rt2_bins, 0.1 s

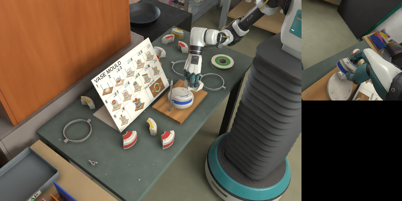R 406 -245 182, 4 0 -100, 75 66 3, 28, tips 15 26 124, 24 68 125, 6 69 125, -10 43 56, -22 41 51. Base. Camera 1209 463 1148, -42 -55 -72, -80 60 0

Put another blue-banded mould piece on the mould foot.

0 126 115 120 130 130 143 220 128 128 128 128 128 128 128 128 128 128 128 128 128 128 128 128 128 128
